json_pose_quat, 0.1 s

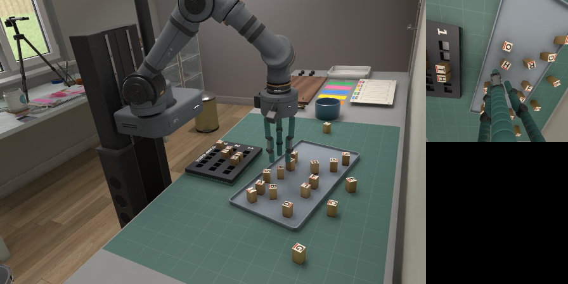R 514 -15 72, -1 0 -100, 65 76 -1, 37. Base. Camera 791 -808 546, -48 76 -44, 87 48 -11
{"arm": {"position": [0.514, -0.015, 0.072], "rotation": [0.003, -0.346, -0.938, 0.003], "gripper": 0.037}, "base": [0.000, 0.000, 0.000]}

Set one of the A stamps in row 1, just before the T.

{"arm": {"position": [0.515, -0.016, 0.068], "rotation": [-0.002, -0.346, -0.938, 0.000]}}
